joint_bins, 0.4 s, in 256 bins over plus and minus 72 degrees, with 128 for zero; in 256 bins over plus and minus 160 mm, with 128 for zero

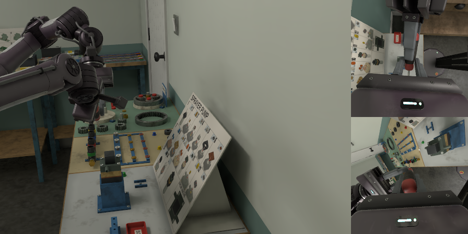R joints 127 49 -109 118 -26 34 24, 428 33 300, 0 81 -59, -28 -57 -77, 29. L joints 128 49 -99 113 -62 41 82, 430 60 289, 1 -53 -85, -100 0 -1, 28. Torso joints 658. Base. Camera 539 -1042 646, 10 94 -33, 99 -11 -3

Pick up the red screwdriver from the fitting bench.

129 128 129 127 127 129 129 0 129 127 129 127 127 129 128 0 158 128 128 128
